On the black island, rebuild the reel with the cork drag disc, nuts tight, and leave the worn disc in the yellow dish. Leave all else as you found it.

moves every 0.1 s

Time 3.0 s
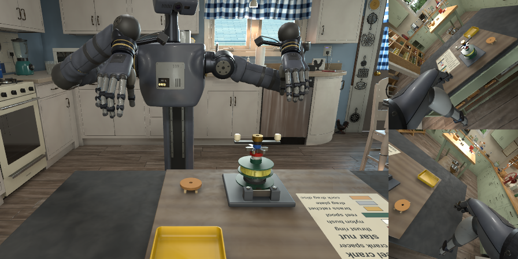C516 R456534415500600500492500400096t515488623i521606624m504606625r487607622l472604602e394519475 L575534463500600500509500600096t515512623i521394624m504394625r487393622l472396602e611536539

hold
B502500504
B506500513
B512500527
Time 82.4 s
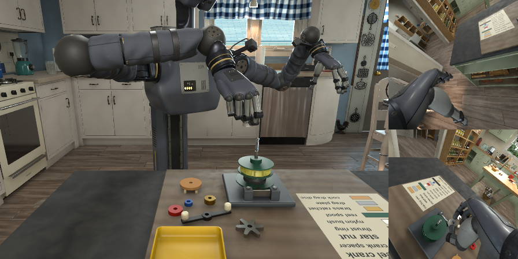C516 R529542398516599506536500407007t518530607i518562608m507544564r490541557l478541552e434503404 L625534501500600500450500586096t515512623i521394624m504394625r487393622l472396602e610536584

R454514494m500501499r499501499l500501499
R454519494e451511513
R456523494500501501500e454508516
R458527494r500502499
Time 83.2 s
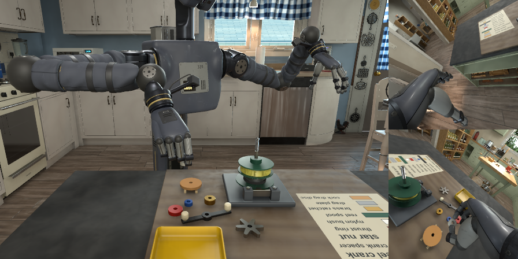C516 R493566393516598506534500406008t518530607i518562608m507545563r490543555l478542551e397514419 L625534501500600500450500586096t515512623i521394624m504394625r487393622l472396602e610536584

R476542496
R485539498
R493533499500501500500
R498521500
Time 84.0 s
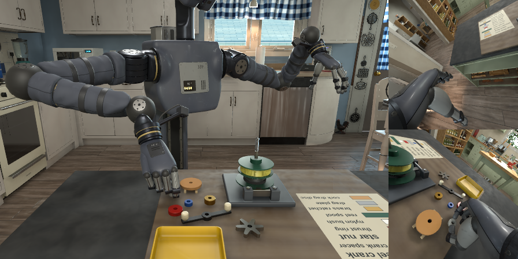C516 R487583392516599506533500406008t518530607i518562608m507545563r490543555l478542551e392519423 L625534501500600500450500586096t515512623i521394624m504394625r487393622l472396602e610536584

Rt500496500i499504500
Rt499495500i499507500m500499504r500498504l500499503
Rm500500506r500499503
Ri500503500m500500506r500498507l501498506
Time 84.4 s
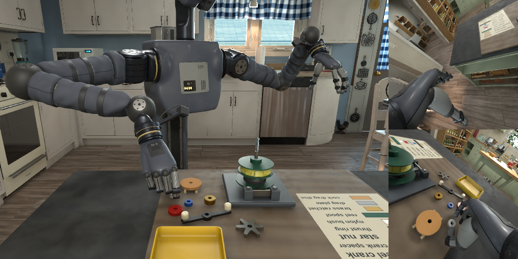C516 R487583392516599506533500406017t517525607i517569608m507544568r490542559l478541554e392519423 L625534501500600500450500586096t515512623i521394624m504394625r487393622l472396602e610536584

R501498500t500497500i500503500m500500506r500499504l500499503
R504488501t500497500i500503500m500499505l500500503
R509476502500499500500r500500502l500500502e505491495
R519467503m500500502
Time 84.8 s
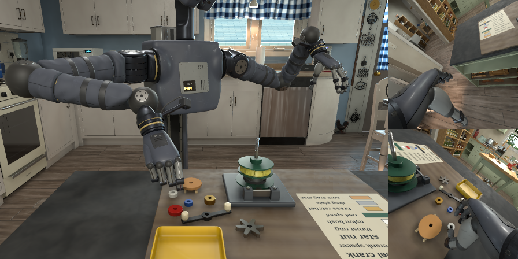C516 R490575392516598506534500406021t517522607i517572608m507543573r490541563l478540558e393517422 L625534501500600500450500586096t515512623i521394624m504394625r487393622l472396602e610536584

R529464504r500500502
R536467505500499500500r500500502l501500501
R539470505
R541473505r500500502
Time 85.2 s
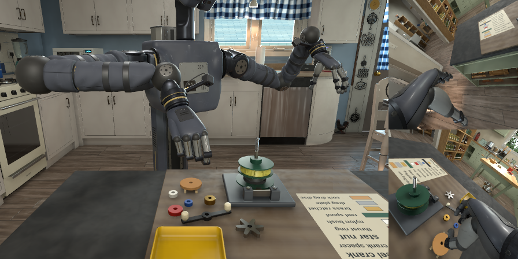C516 R506561394516599506535500406021t517522607i517572608m506544574r490541565l479540559e405514413 L625534500500600500450500586096t515512623i521394624m504394625r487393622l472396602e610536584

R543474506500499500500l500499501e544488479 Le500500499
R544476506e545487482
R544478506e547487486
R544481507
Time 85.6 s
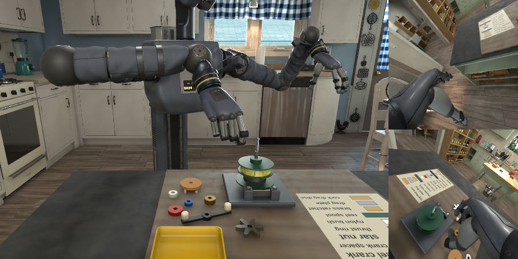C516 R525551397516599506536500407021t517522607i517572608m506544574r490541566l478539560e425508405 L625534501500600500450500586096t515512623i521394624m504394625r487393622l472396602e610536583

R542483507500499500500
R531489504
R518497503
R509499502
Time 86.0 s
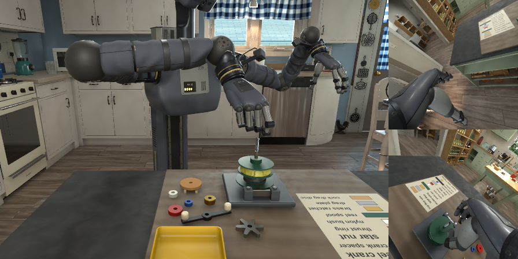C516 R537547399516599507537500407021t517522607i517572608m506544574r490541566l478539560e440506403 L625534501500600500450500586096t515512623i521394624m504394625r487393622l472396602e611536583

R504499500
hold
hold
hold
R499510500
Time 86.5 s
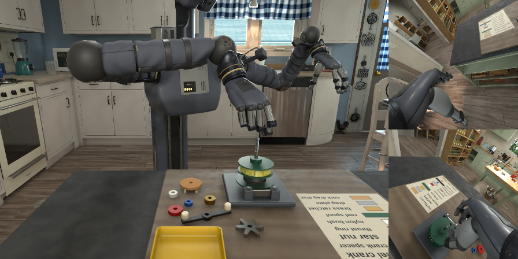C516 R538547399516599507537500407021t517522607i517572608m506544574r490541566l478539560e441506403 L625534501500600500450500586096t515512623i521394624m504394625r487393622l472396602e611536583

R500522500500499500500
R500532500e498513499
R500537500
R500531500
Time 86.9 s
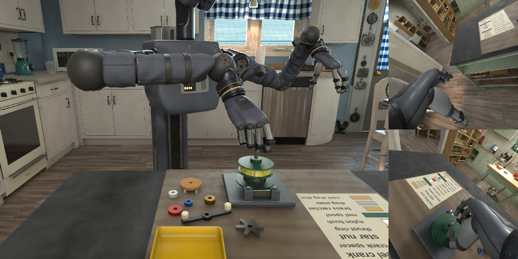C516 R538560399516599507537500407021t517522607i517572608m506544574r490541566l478539560e441512403 L625534501500600500450500586096t515512623i521394624m504394625r487393622l472396602e610536583

R500522500t500504500i500495500
R500511500t500505500
R499505500i500494500
Ri501494500
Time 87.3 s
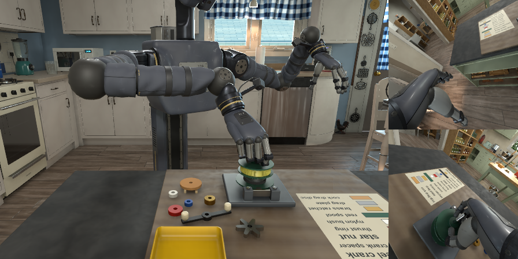C516 R538566399516599507537500407015t517525607i517567608m507544574r490541566l478539560e441515403 L625534501500600500450500586096t515512623i521394624m504394625r487393622l472396602e610536583

R500500500t500497500i501494500
Rt500499499i501498498r500500499
Rt500505498i501495497m500500498r500500497l501501498
Rt500509497i501492495m500500497
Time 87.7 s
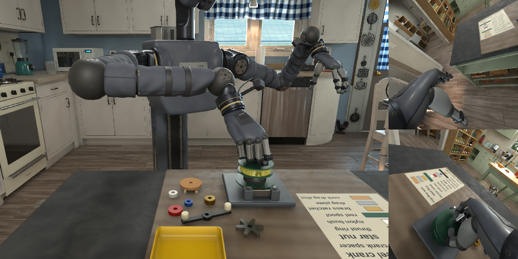C516 R538566399516599507537500407014t517525606i518564607m507544574r490541565l479539559e441515403 L625534500500600500450500586096t515512623i521394624m504394625r487393622l472396602e610536583

Rt501506498i501494497m500500497r500500497l501500497
R499498500t501507498i502491497m500500497r500500497l500500498
R500492500m500500497r500500497l500500498
R500482500m500500497r500500497l500500498
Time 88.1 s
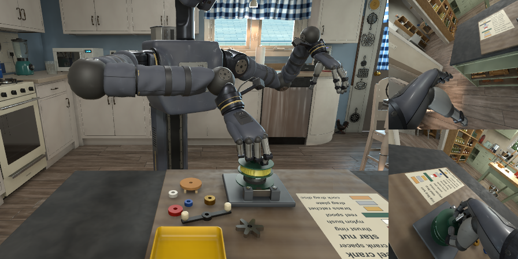C516 R538565399516599507537500407012t518527607i518564608m507544569r490540562l479540556e441515403 L625534500500600500450500586096t515512623i521394624m504394625r487393622l472396602e610536583

R500467501t500507497i501490495m500500497r500500497l501501498e500482500 Le500501500
R500455501t500508496i501489494m500500497l501501498e499477500
R500450500t500510496i501488494m500500497r500501497l500501498e500476501
R500453499m500500497l500500498e502476502
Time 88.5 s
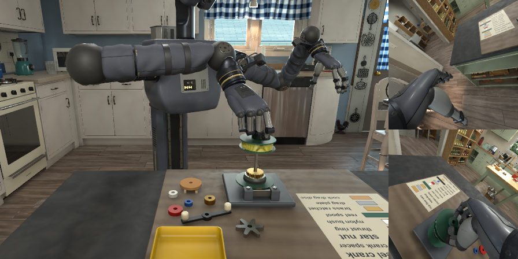C516 R538548399516598507537500407012t518527607i517564608m507544566r490541559l479541553e441506403 L625534501500600500450500586096t515512623i521394624m504394625r487393622l472396602e610536583

R501464497m500501498l500500498
R503476491500501500500m500501498r499501499l500501498
R506492478
R509505466500501500500
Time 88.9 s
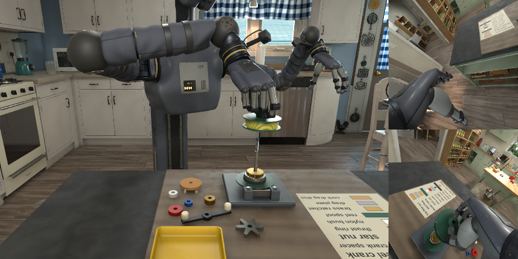C516 R539537394516599506537500407013t518527607i517564608m507545563r490542557l478542551e442501403 L625534501500600500450500586096t515512623i521394624m504394625r487393622l472396602e610536583

R511516459r500501499
R512523458e508510499
R511528459499501499500
R511531462
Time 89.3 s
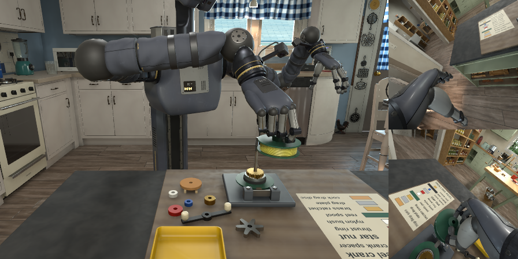C516 R544546376516599507536500407013t518527607i517564608m507545563r490543556l478542551e446506403 L625534500500600500450500586096t515512623i521394624m504394625r487393622l472396602e611536583

R510535465500501500500
R509539468500501500500
R507542473
R505544480499501499500e512520501
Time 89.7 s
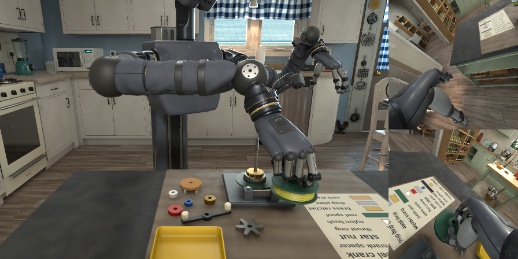C516 R548563362516599507535501406013t518527607i517564608m507545563r490543556l478542551e453515403 L625534500500600500450500586096t515512623i521394624m504394625r487393622l472396602e611536583

R503541488e507518502
R502534495499501500500e506515502
R500522499t499509495
R500510500t499507497i502491496
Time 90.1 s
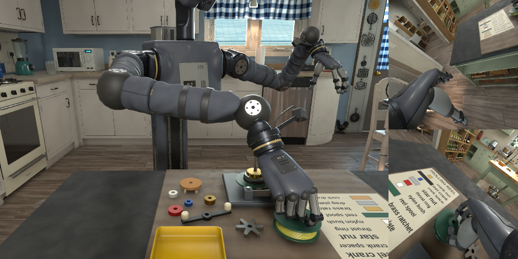C516 R549578359516599506534500406013t518527607i517564609m507545563r490543556l478542551e456522404 L625534500500600500450500586096t515512623i521394624m504394625r487393622l472396602e611536583

R500502500t500502499i501497499
Rt500499500i500501500
R500499501t500497500i499502500
Rt500496500i499503499
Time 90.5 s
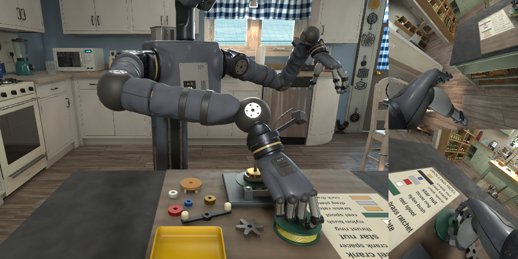C516 R549579359516599506534500406015t518526607i517566609m507545563r490543556l478542551e456522404 L625534501500600500450500586096t515512623i521394624m504394625r487393622l472396602e611536583

Rt500495500i500504499
Rt499497499i499505499m500499505r500500503l500498504
R499497500m500498507r500499504l500499503
R499485501500500499500t498494500i499509499m500498508r500498507l501498506
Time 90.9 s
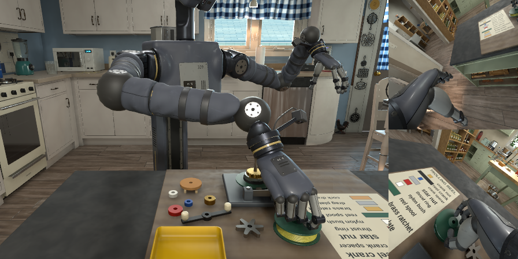C516 R549578359516599506534500406021t517521606i517571608m507543567r490542559l478540553e456522404 L625534501500600500450500586096t515512623i521394624m504394625r487393622l472396602e611536583

R499470503501500498500i499507500m500500506r500499504l501499504
R497458510501499498500m500501504r500501503l500500503
R494453518501499498500r500500502l500500502e484478498
R492455528501499497500m500500502r500500502e480478498
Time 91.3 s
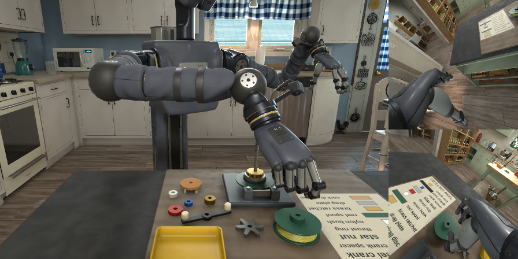C516 R548561363519598507534500406030t516516607i516578608m507543573r490542563l478540558e451515403 L625534500500600500450500586096t515512623i521394624m504394625r487393622l472396602e610536583

R489463537501499497500e480483499
R487472544501499498500r500499501l501500501e480489500
R487478548502499498500r500499501e479489501
R486487550502499498500
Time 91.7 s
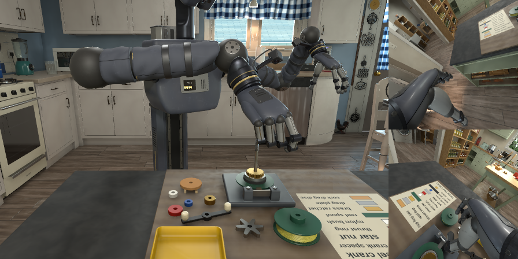C516 R543548382523597508535499407030t516516607i516578608m507543574r490540565l479539559e442508403 L625534501500600500450500586096t515512623i521394624m504394625r487393622l472396602e610536583

R486494549502499498500r500500501
R490499536502499497500
R493503522502499498500
R497504512501499499500
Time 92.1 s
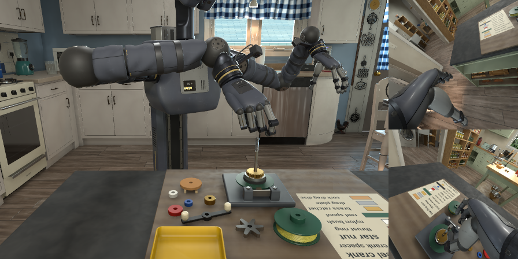C516 R538547398527596510537500407030t516516607i516578608m507543574r490540566l479539559e436509403 L625534501500600500450500586096t515512623i521394624m504394625r487393622l472396602e611536583

R499503505
hold
hold
R500500500
hold
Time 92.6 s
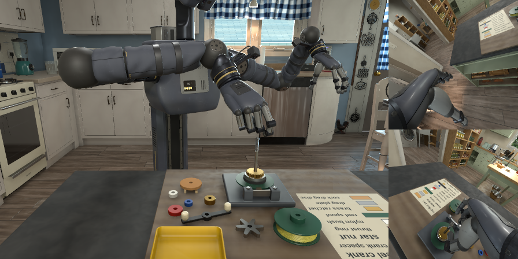C516 R538547399527596511537500407030t516516607i516578608m507543574r490540566l479539559e436509403 L625534501500600500450500586096t515512623i521394624m504394625r487393622l472396602e611536583

R500502500
R500515500
R500530500e498512499
R500544500e497517500
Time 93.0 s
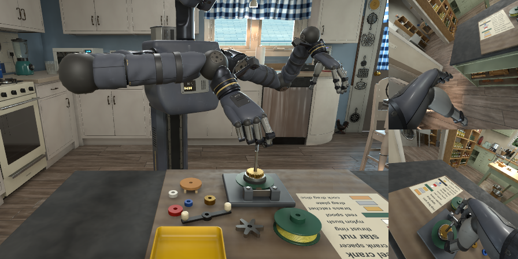C516 R538556399527596511537500407030t516516607i516578608m507543574r490540566l479539559e436512403 L625534501500600500450500586096t515512623i521394624m504394625r487393622l472396602e611536583

R500550500
R500543500
R500531501t501503500i501496500
R499517501t501505500i501495500
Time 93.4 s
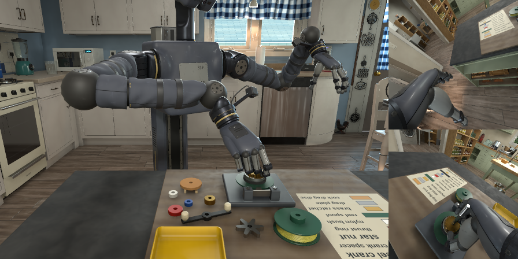C516 R538573399527596511537500407028t516517607i516576608m507543574r490540566l479539559e436521403 L625534500500600500450500586096t515512623i521394624m504394625r487393622l472396602e611536583

R499506500i501495500
R500502499t500504500i500495500
Ri500495500
R500501500t500498500i501495500
Rt500500499i500498499m500500499
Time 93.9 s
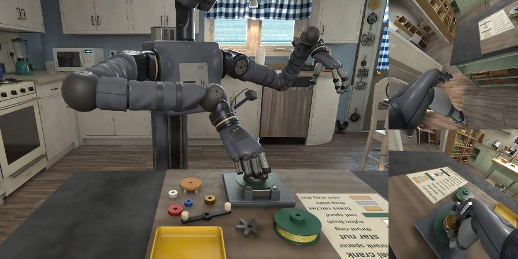C516 R538574399527596511537500407022t516520607i517571608m507543574r490540566l479539559e436522404 L625534501500600500450500586096t515512623i521394624m504394625r487393622l472396602e611536583

Rt500505498i501495497m500500497r500500497l500500498
Rt501509497i501493496
R500498501m500500497r500500497l501500497
R500490500t501510497i502490497m500500497r500500497
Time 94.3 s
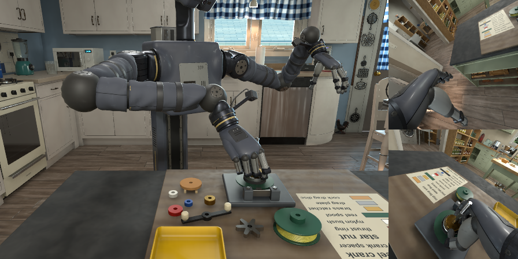C516 R538574399527596511537500407020t517521606i517570607m507543571r490540563l479539557e436522404 L625534501500600500450500586096t515512623i521394624m504394625r487393622l472396602e611536583

R500480500m500500497r500500497l501500498
R500465500m500500497r500500497l500500498e500481499
R500452500t500509497m500500497r500500497l500500498e500473498
R500447500e500473499
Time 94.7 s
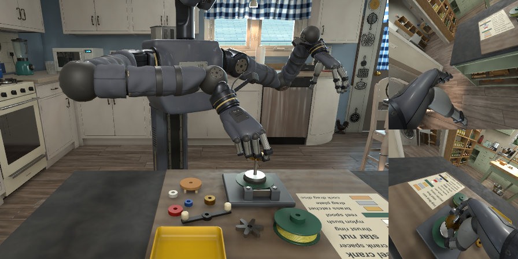C516 R538560399527596510537500407020t517522607i517570608m507543567r490540560l479539554e435515403 L625534500500600500450500586096t515512623i521394624m504394625r487393622l472396602e611536583

R500450500m500500497r500501497l500501498e501477500
R500461496500502500500e501481500
R499477489500504500500e501490500
R499490473500505500500m500501498r499501499l500501499e499496500
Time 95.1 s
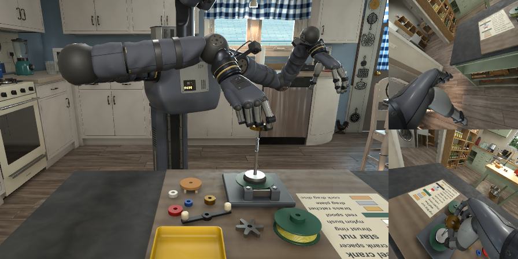C516 R538543397528596510534499406020t517522607i517570608m507543565r490541557l479540552e436507403 L625534501500600500450500586096t515512623i521394624m504394625r487393622l472396602e610536583

R498501458501507500500e499502500
R496510451501507500500e499506500
R496515449500507500500m500501499r500501499l500501499e501506500
R496518449499507500500
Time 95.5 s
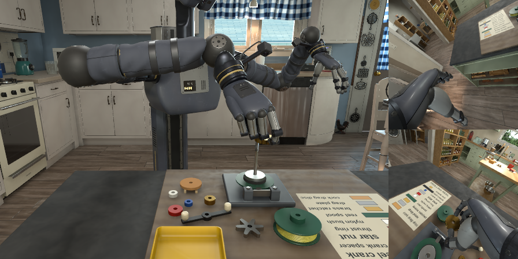C516 R537547377528596508525501403021t517522607i517570608m507545563r490542557l478542551e436509403 L625534500500600500450500586096t515512623i521394624m504394625r487393622l472396602e611537583

R497520451499507500500
R497524452499507500500
R497528454499507500500
R497531456499507500500
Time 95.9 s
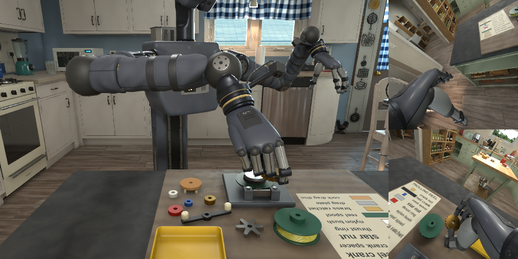C516 R535557355529596505514501401021t517522607i517570608m507545562r490542556l478542551e440514403 L625534501500600500450500586096t515512623i521394624m504394625r487393622l472396602e611536583

R498534459499507500500e517512500
R498539463499508499500
R499542470499507499500
R499542481500506500500
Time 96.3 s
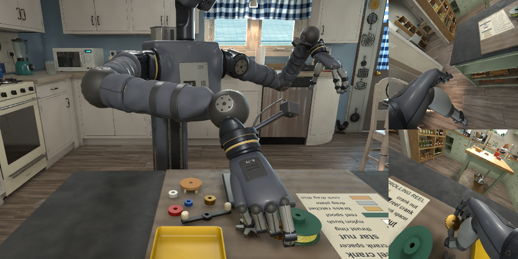C516 R534574339529596502504500400021t517522607i517570608m507545562r490542556l478542551e448521403 L625534501500600500450500586096t515512623i521394624m504394625r487393622l472396602e611536583

R500536491500505500500
R500523497
R500510500499501500500t500507498i501492497
Rt500502499i500497499
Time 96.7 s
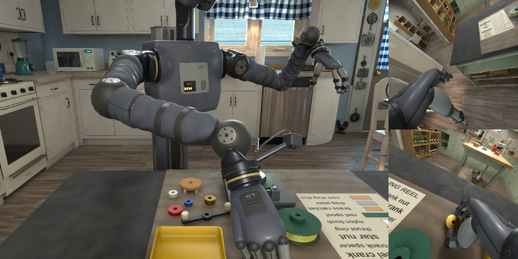C516 R534584336529596500499500400021t517522607i517570608m507545562r490542556l478542551e452527404 L625534500500600500450500586096t515512623i521394624m504394625r487393622l472396602e611536583

Rt500499500i500501500
Rt500498500i500502500
Rt499496500i500503500
R500499500t498495500i500504500
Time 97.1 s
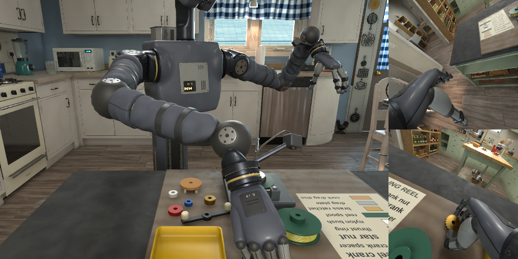C516 R534584336529596500499500400024t517520607i517572608m507545562r490542556l478542551e452527404 L625534501500600500450500586096t515512623i521394624m504394625r487393622l472396602e611536583

Rt499496500i499505500m500499505r500500503l501498502
Rt500498500m500498507r500499504l500499503
R500498501m500499508r500498507l501498506
R500487501500498500500m500500506r500500504l500499503
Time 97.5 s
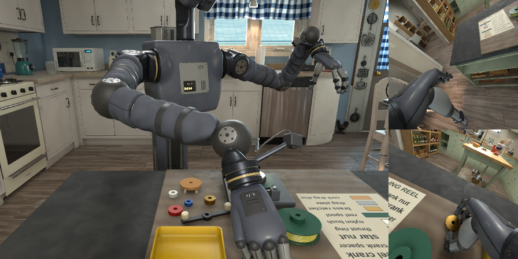C516 R534584337529596500499500400029t516516607i516577608m507543569r490541560l478540554e452527404 L625534501500600500450500586096t515512623i521394624m504394625r487393622l472396602e611536583

R500475504500497500500t499497503i499504504m500500505r500500504l501498503e492485498
R500467514500494500500t499496505i499506506r500500502l500499503
R502463527500491500500r500500502
R502465535500490500500t500497503r500500502
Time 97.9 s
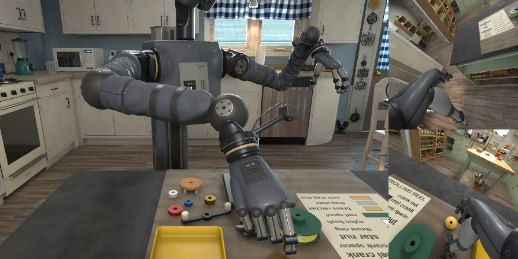C516 R535571343529596502508500400036t515512611i515583613m507543574r490541564l478539558e446520403 L625534501500600500450500586096t515512623i521394624m504394625r487393622l472396602e611536583

R502470541500490500500i500500501
R502473544501490500500t500499501r500499501
R503475545501490500500e483487501
R503478546500489500500e486487501
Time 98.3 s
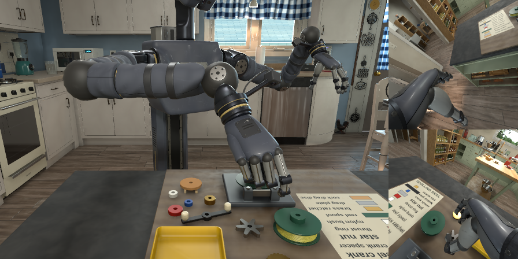C516 R536558362529596506523499403037t515511613i515583614m507543574r490540566l478539559e437515403 L625534501500600500450500586096t515512623i521394624m504394625r487393622l472396602e611536583

R503480548501489500500
R503480548501490500500
R504481548501490500500
R504484548501490501500
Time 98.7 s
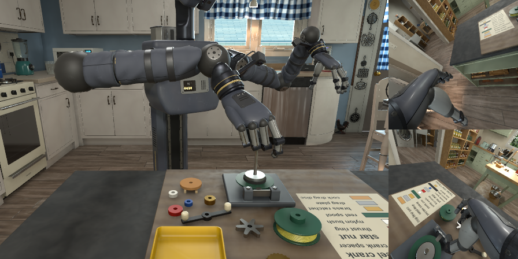C516 R537550383528596511538500407037t515511613i515583614m507543574r490540566l478539559e433511403 L625534501500600500450500586096t515512623i521394624m504394625r487393622l472396602e611536583

R503486545500490501500e500492500
R502492533500489500500e499492501
R501497520501490500500e498496501
R501500510501494500500
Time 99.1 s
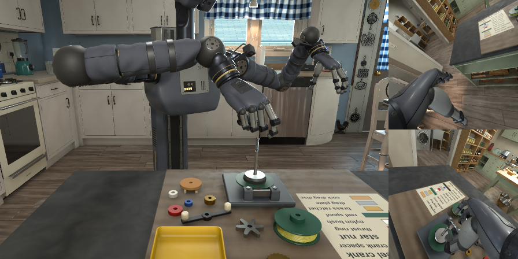C516 R538546398525596514551500414037t515511613i515583614m507543574r490540566l478539559e432509404 L625534501500600500450500587096t515512623i521394624m504394625r487393622l472396602e611537583

R501499505
hold
hold
hold
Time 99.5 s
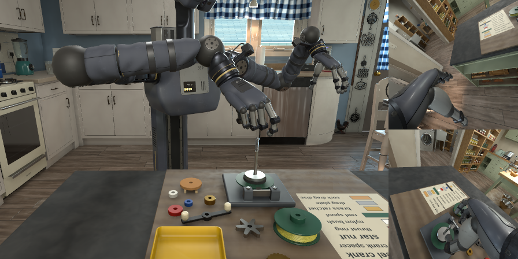C516 R538546399525596515553500415037t515511613i515583614m507543574r490540566l478539559e432509404 L625534501500600500450500586096t515512623i521394624m504394625r487393622l472396602e611536583

hold
R500510500
R500522500
R500533500
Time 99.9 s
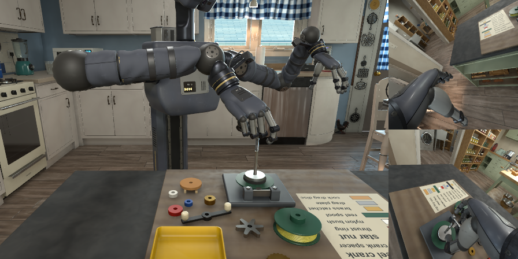C516 R538552399525596515553500415037t515511613i515583614m507543574r490540566l478539559e432511404 L625534501500600500450500586096t515512623i521394624m504394625r487393622l472396602e611536583

R500540500
R500543500
R500540500e499517501
R500531500
